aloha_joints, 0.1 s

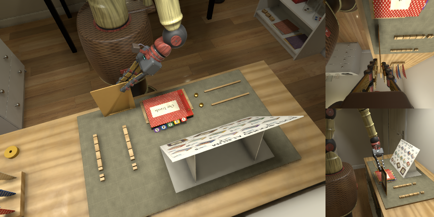R joints -27 13 37 112 -54 59 -20, 415 -20 190, 3 -76 -65, 100 4 0, 14. Torso joints 287. Base. Camera 943 12 831, -51 11 -85, 28 96 -4
[-0.469, 0.221, 0.641, 1.954, -0.940, 1.033, -0.346, 0.11, 0.287, 0.000, 0.000, 0.000]

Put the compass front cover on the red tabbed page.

[-0.458, 0.206, 0.640, 1.964, -0.939, 1.009, -0.356, 0.11, 0.287, 0.000, 0.000, 0.000]
